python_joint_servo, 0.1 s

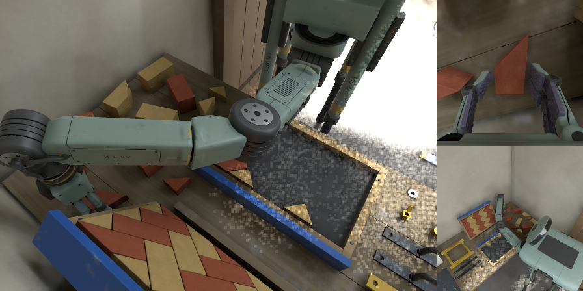R joints 3 103 84 54 83 103 151, 786 -332 889, 0 0 -100, 50 87 0, 64. Torso joints 546. Base. Camera 860 20 1454, -48 -23 -84, -42 91 -1
arm.servo_j([0.047, 1.800, 1.457, 0.946, 1.444, 1.796, 2.638])
arm.gripper.move(0.064)
torso.move(0.546)
base.move(0.000, 0.000, 0.000)

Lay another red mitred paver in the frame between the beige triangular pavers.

arm.servo_j([0.048, 1.800, 1.457, 0.946, 1.444, 1.796, 2.647])
arm.gripper.move(0.041)
